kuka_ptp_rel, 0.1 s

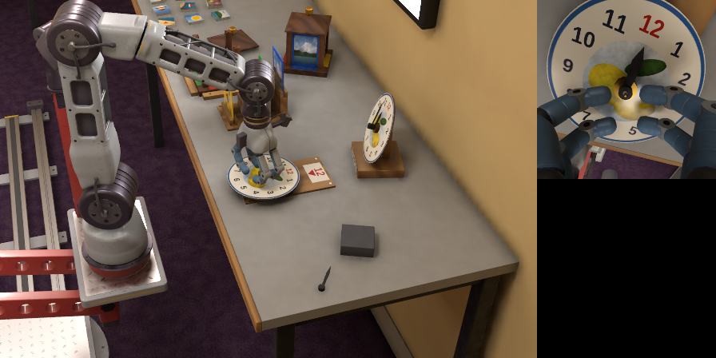R joints 17 -7 120 0 67 52, 639 -104 36, 0 0 -100, 36 -93 0, 26, tips 18 -21 130, 18 20 130, -18 18 130, -18 -19 130. Torso joints 94. Camera 249 -1426 1132, 23 74 -63, 96 -29 1

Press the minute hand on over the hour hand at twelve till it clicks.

GRIP(25.4)
